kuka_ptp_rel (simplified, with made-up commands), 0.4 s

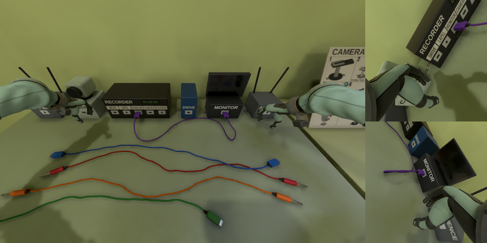R joints 79 93 -69 104 105 -53 15, 561 -353 85, 6 -12 -99, 86 51 0, 40, tips 13 13 105, 18 66 105, 3 65 105. L joints 78 91 -69 92 98 -57 30, 595 433 85, 2 13 -99, -99 17 0, 40, tips 13 -13 105, 18 -65 105, 4 -65 105. Torso joints 178. Base. Head 0 32. Camera 193 0 447, 72 0 -70, 0 -100 0

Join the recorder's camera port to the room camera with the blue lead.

R: PTP_REL {A1 -0.22, A2 1.80, A3 -1.09, A4 2.37, A5 -7.89, A6 -0.88, A7 13.93}
R: GRIP(39.9)
L: PTP_REL {A1 0.41, A2 -0.41, A3 -1.28, A4 -1.32, A5 -6.42, A6 -3.57, A7 15.10}
